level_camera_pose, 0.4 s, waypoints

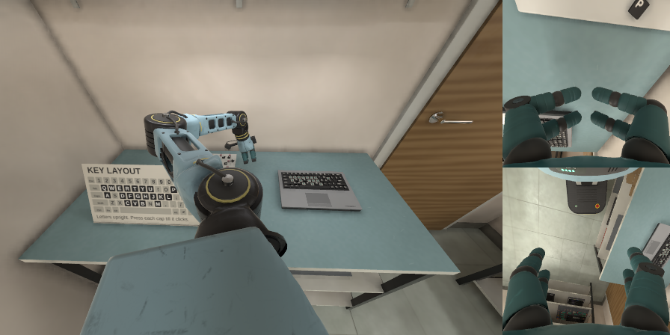R 230 140 -41, 0 100 0, -22 0 98, 112, tips 19 -66 131, 19 66 131, -19 66 131, -19 -66 131. L 2 518 618, 28 96 2, -7 0 100, 12, tips 19 14 109, 19 -14 109, -19 -14 109, -19 14 109. Base. Head 77 42. Camera 1375, 0 68 74, 100 0 0
R558535240500600500478500598112t500500500i500500500m500500500r500500500 L501629404528596502493500600012t500500500i500500500m500500500r500500500 B500500500 E500500

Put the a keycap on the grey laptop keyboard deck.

R557535240500600500478500598112 L473634412528596503489500599012
